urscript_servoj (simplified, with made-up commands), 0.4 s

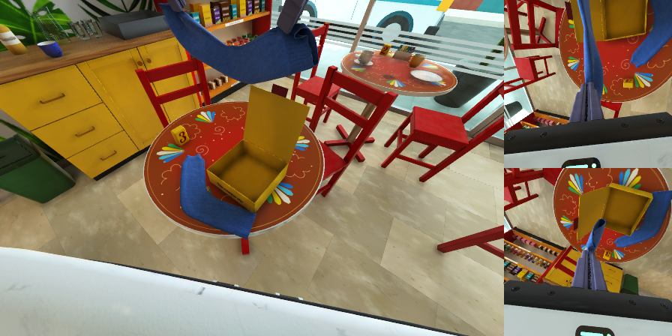R joints 109 14 -57 88 84 -103 8, 487 12 1195, 47 30 -83, -84 45 -31, 2. L joints 128 33 -98 55 -69 93 -93, 607 252 1194, 38 -20 -91, -80 42 -42, 2. Torso joints 291. Base. Head 9 52. Camera 144 12 1253, 61 10 -78, 16 -99 0
right: servoj([1.9043, 0.2504, -0.9922, 1.5412, 1.4703, -1.7996, 0.1438])
right: rq_move(250)
left: servoj([2.2350, 0.5753, -1.7186, 0.9558, -1.2013, 1.6275, -1.6252])
left: rq_move(252)
set_torso([0.291])
set_base([0.000, 0.000, 0.0000])
set_head([0.1655, 0.9004])

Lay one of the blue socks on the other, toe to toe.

right: servoj([1.8002, 0.2333, -1.0298, 1.7370, 1.6232, -1.7084, 0.5383])
right: rq_move(246)
left: servoj([2.2059, 0.7225, -1.7683, 1.1933, -1.1961, 1.7479, -1.6239])
set_base([0.000, 0.000, -0.0001])
set_head([0.1627, 0.8998])
